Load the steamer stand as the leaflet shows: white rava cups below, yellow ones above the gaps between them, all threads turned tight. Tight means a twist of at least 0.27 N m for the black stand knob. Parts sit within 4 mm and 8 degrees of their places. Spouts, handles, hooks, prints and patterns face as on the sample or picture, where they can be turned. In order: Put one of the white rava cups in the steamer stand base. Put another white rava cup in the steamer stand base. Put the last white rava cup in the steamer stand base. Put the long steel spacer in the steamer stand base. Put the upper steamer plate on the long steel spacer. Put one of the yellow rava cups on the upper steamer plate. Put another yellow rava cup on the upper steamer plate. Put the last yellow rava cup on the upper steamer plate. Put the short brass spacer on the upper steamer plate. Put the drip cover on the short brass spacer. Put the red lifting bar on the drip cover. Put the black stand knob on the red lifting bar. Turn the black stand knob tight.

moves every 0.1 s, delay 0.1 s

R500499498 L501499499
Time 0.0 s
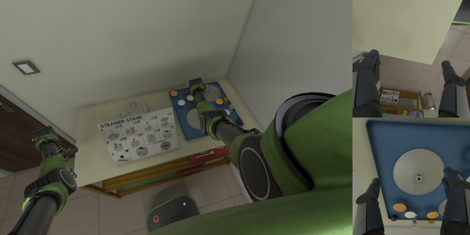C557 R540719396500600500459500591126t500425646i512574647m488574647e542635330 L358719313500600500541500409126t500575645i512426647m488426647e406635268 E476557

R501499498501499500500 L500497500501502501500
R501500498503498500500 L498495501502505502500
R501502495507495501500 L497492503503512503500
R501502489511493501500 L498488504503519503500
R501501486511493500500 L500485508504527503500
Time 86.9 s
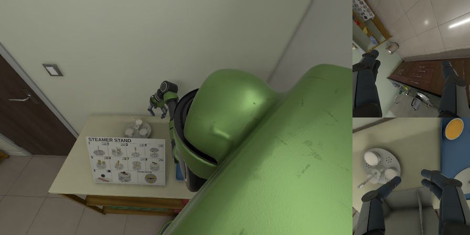C549 R476687415496600498598504479042t500470646i512528646m488529647e512650328 L322677165442581498566546441126t500575645i512426647m488426647e424652184 E440549

R574519500500517499500
R574519500500517498500
R574519501500518498500
R573519501500518498500
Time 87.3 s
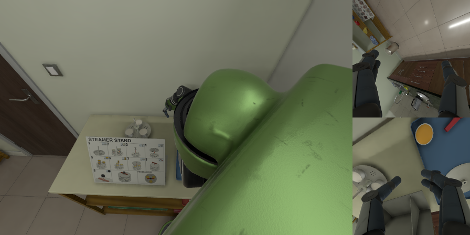C549 R499693416496600499592503461042t500470646i512528646m488529647e519652324 L321677165442581498566546441126t500575645i512426647m488426647e424652184 E440549

R573519500500518499500
R573519500500517499500
R573519500500517499500
R573519500500517498500
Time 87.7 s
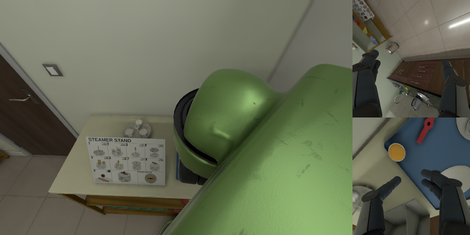C549 R521699416497600499583502444042t500470646i512528646m488529647e525653322 L321677165442581498566546441126t500575645i512426647m488426647e423652184 E440549

R573518501500517498500
R573518501501517498500
R573518500501516498500
R573519500500515499500
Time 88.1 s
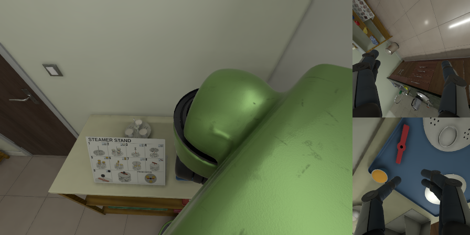C549 R541704417498600500573501432042t500470646i512528646m488529647e530652323 L321677165442581498566546441126t500575645i512426647m488426647e423652184 E440549

R573520500500514499500
R573520500500513499500
R571522500500513499500
R564522500500511499500
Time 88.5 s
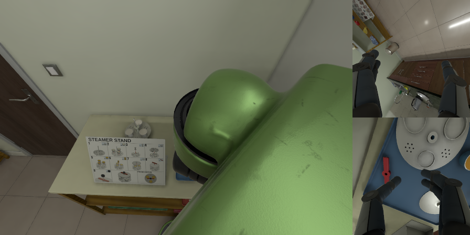C549 R566712418499600500560500420042t500470646i512528646m488529647e541647327 L321677165442581498566546441126t500575645i512426647m488426647e423652184 E440549

R554522500501509499500
R539520499501506499500
R525517499
R513511499
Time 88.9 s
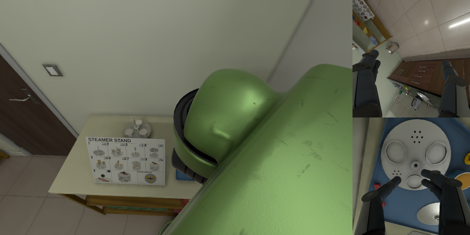C549 R582719418499600500552500415042t500470646i512528646m488529647e548642332 L321677165442581498566546441126t500575645i512426647m488426647e423652184 E440549

R506506499500501499500
hold
hold
hold
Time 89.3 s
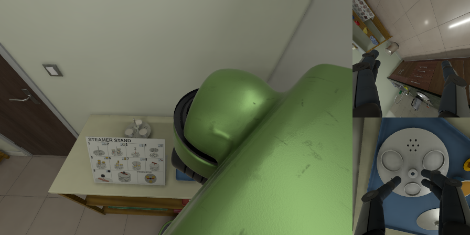C549 R584721418500600500551500414042t500470646i512528646m488529647e549641333 L321677165442581498566546441126t500575645i512426647m488426647e423652184 E440549

hold
hold
hold
R499499499
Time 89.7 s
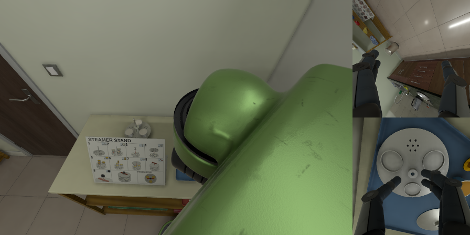C549 R584721418500600500551500414042t500470646i512528646m488529647e549641333 L321677165442581498566546441126t500575645i512426647m488426647e423652184 E440549

hold
hold
hold
hold
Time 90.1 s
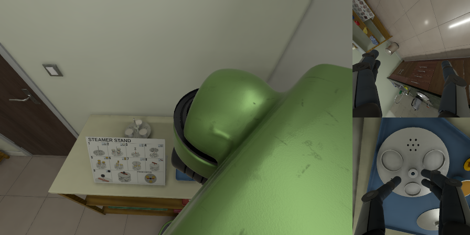C549 R584721418500600500551500414042t500470646i512528646m488529647e549641333 L321677165442581498566546441126t500575645i512426647m488426647e423652184 E440549

R500505498t500506499i500495500m500494499
R500511497
R499516497t500505500i500495500m500494500
R500517498t500504500i500495500m500495500
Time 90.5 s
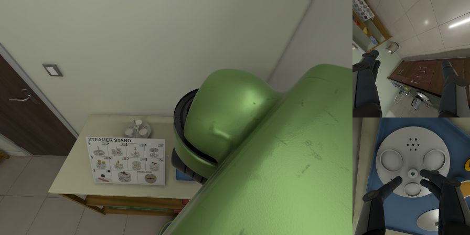C549 R584723418500600500551500414033t500475645i512524646m488524646e549641333 L321677165442581498566546441126t500575645i512426647m488426647e423652184 E440549

R500516498t500504500i500495500m500495500
R500512499t500505500i500495500m500495500
R501507499t500504500i500495500m500495500
Rt500504500i500495500m500495500
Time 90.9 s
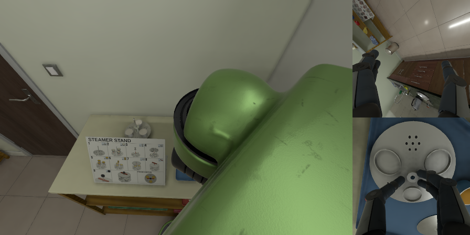C549 R584728418500600500551500414022t500480645i512519646m488519647e550639335 L321677165442581498566546441126t500575645i512426647m488426647e423652184 E440549

R500501499t500504500i500501500m500495500
Rt500499500i500499500m500499500
Rt500506498i500494498m500495498
Rt500512495i500489496m500491496
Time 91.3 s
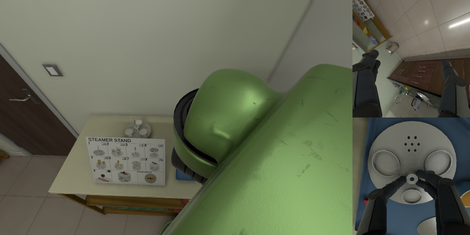C549 R584728418500600500551500414019t500481646i512518647m488516647e550639336 L321677165442581498566546441126t500575645i512426647m488426647e423652184 E440549

Rt500511496i500491497
Rt500512496i500490497m500491497
R501498499t500511496
R500493499m500491497
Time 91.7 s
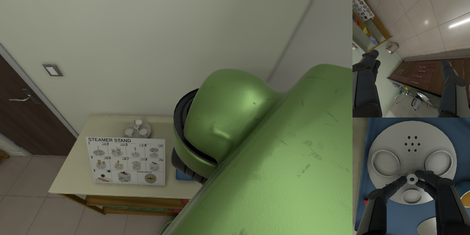C549 R584729418500600500551500414016t500483645i512516646m488515646e550639335 L321677165442581498566546441126t500575645i512426647m488426647e423652184 E440549

R500485499
R496473499
R489462498500499500500
R473456498500496500500t500512495i500489496m500491496
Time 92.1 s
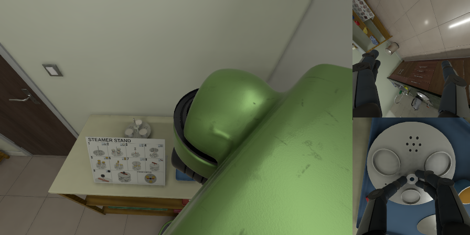C549 R583724418500600500551500414015t500483645i512516646m488515646e548642332 L321677165442581498566546441126t500575645i512426647m488426647e423652184 E440549

R457456497500493500500t500514494i500488495m500489496
R443462497500490500500t500516493i500486494m500488495
R435468497500488500500t500516493m500487495
R430474497500486500500
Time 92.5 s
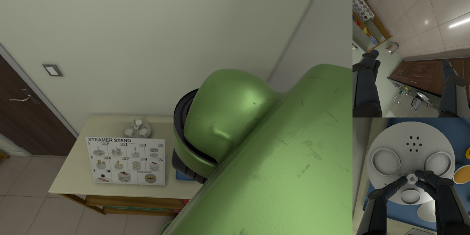C549 R570711417501600500557500418014t500484644i512516646m488515646e539649326 L321677165442581498566546441126t500575645i512426647m488426647e423652184 E440549

R428478497500485501500
R427481497500484501500
R426482497500484501500
R426483497500483500500
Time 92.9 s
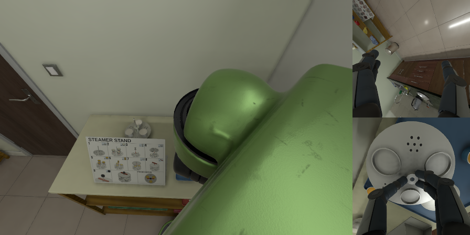C549 R548705417501600500570500428014t500484644i512516646m488515646e531652322 L321677165442581498566546441126t500575645i512426647m488426647e423652184 E440549

R426483497500482500500
R426483497500482501500
R426483497500481501500
R426483497500481501500
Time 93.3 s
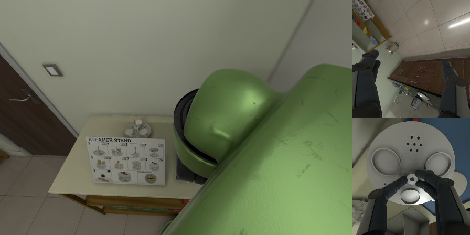C549 R524700416501600501582500443014t500484644i512516646m488515646e524653321 L321677165442581498566546441126t500575645i512426647m488426647e423652184 E440549

R427483497500481501500
R427483497500481501500
R426483497500481501500
R426483497500481500500
